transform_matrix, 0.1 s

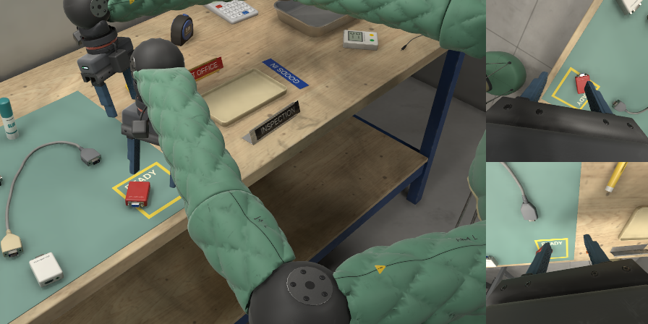R 888 -186 114, -24 15 -96, -55 -84 1, 62. L 804 20 109, 7 18 -98, 91 -42 -1, 72. Camera 668 850 874, -2 -75 -66, -100 0 3
right matrix: 0.800 -0.550 -0.241 0.888 -0.528 -0.835 0.152 -0.186 -0.285 0.006 -0.958 0.114; gripper: 0.062
left matrix: 0.412 0.908 0.072 0.804 0.891 -0.418 0.177 0.020 0.191 -0.009 -0.982 0.109; gripper: 0.072

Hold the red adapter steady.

right matrix: 0.739 -0.627 -0.248 0.933 -0.595 -0.779 0.197 -0.161 -0.316 0.002 -0.949 0.093
left matrix: 0.231 0.972 0.054 0.833 0.946 -0.237 0.221 -0.011 0.228 0.000 -0.974 0.087
